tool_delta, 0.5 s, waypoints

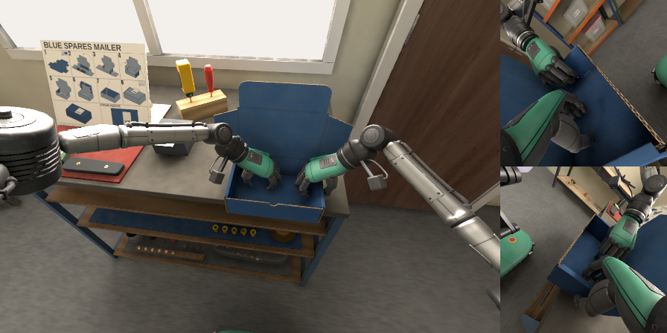R 171 512 359, 4 100 0, -99 4 12, 26, tips 15 28 123, 21 68 125, 4 70 125, -12 67 121, -28 68 109. L 21 526 404, 2 99 14, -99 0 13, 42, tips 15 -18 125, 21 -75 125, 4 -75 125, -13 -76 122, -27 -78 109. Base. Head 8 41. Camera 1305, -1 74 67, 100 2 0

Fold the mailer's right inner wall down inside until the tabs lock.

R498501502500500500481t501513497i499492498m500495499r500500501l500498500 L503504514497501501502t500500500i501497501l500500500 B500500500 E500499
